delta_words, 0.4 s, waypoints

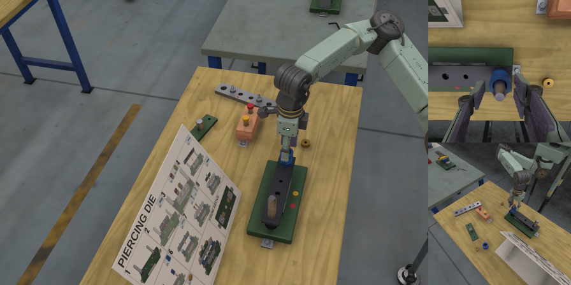R 130 916 815, -1 100 1, 30 0 95, 47. Base. Camera 1048, -6 73 68, 100 8 0

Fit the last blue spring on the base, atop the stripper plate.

R left 28 up 112 away 18 cw 1 B500500500
